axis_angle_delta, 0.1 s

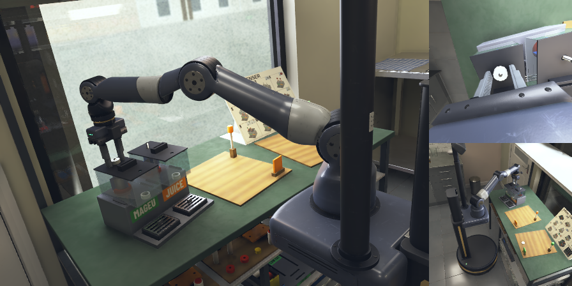R 638 335 217, 0 -1 -100, 29 -96 1, 41. Base. Camera -357 668 620, 75 -55 -37, -62 -77 -13

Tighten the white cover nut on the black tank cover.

position: 0.0 0.0 0.1; rotation: -0.02 0.03 1.00 1.7
base: 0.0 0.0 0.0
